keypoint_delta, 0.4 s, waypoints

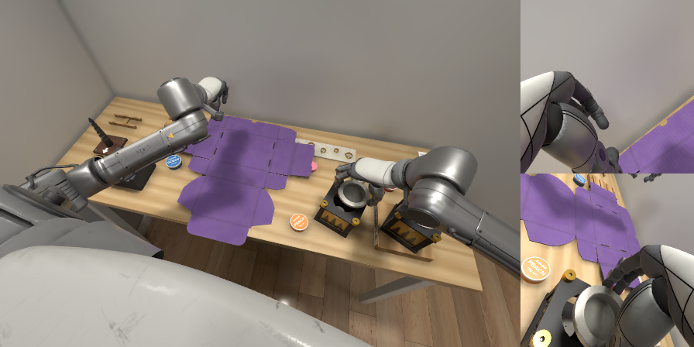R 250 561 314, 5 100 4, -71 0 70, 75, tips 11 6 134, 26 96 135, 7 98 135, -11 46 60. L -122 517 596, 5 95 31, -31 31 -90, 14, tips 16 -29 122, 18 -72 124, 6 -47 80, -11 -44 71. Base. Head 24 56. Camera 1510, 0 83 56, 100 0 0

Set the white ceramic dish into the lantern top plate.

R497506500488501510508500488t501523498i499489500m500489499r500499501 L500500500502498504499501496t500500500i500500500m500500500r500500500 B500500500 E499500
